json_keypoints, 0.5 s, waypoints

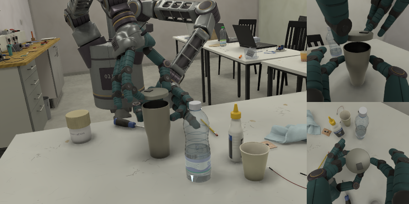R 967 303 243, 35 32 -88, 68 -73 0, 88, tips 0 -59 232, 37 125 232, 0 57 234, -37 125 232. L 955 308 141, 98 -15 -13, -16 -99 -1, 85, tips 0 55 232, 37 -125 232, 0 -58 234, -37 -136 228. Camera 1927 374 511, -95 -7 -31, -5 99 -9
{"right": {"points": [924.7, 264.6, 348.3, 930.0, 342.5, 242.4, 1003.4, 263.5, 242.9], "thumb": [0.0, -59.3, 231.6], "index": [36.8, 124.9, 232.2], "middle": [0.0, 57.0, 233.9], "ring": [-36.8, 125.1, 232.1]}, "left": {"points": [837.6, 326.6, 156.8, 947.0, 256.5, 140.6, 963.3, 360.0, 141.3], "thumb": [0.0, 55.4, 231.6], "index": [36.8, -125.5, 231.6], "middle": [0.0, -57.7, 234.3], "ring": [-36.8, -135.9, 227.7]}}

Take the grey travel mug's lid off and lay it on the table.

{"right": {"points": [925.0, 265.4, 358.5, 935.2, 337.8, 252.6, 998.5, 269.8, 252.9], "thumb": [0.0, -34.1, 226.9], "index": [36.9, 124.6, 232.3], "middle": [0.0, 19.8, 225.1], "ring": [-36.9, 124.5, 232.4]}, "left": {"points": [836.9, 327.1, 155.2, 947.3, 264.2, 138.1, 961.3, 353.2, 138.7], "thumb": [0.0, 30.0, 225.8], "index": [36.9, -124.4, 232.1], "middle": [0.0, -18.7, 225.3], "ring": [-36.9, -128.2, 230.9]}}
